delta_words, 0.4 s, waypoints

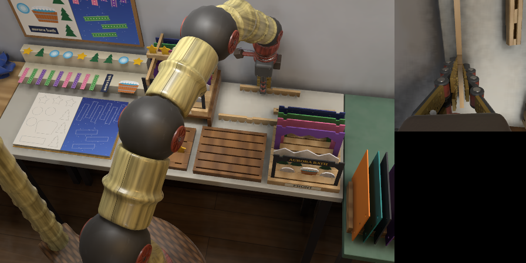R 147 1144 1007, 3 99 14, -20 15 -97, 7. Base. Camera 1172, -5 81 59, 100 6 0

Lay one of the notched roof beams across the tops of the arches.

R right 3 up 89 near 44 tipnear 1 ccw 14 close 7 B500500500
